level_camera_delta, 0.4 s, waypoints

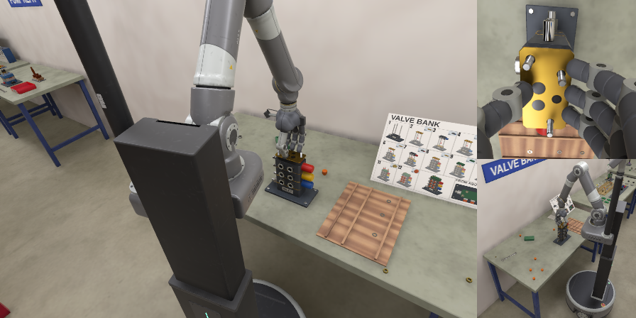R 126 646 930, 1 100 0, 60 -1 80, 34, tips 0 -38 176, 30 19 178, 0 19 177, -30 18 179. Base. Camera 860, -7 59 81, 99 12 0

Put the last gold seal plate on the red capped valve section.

R500515500500500500485t500514497i500492497m500496499r500493498 B500500500
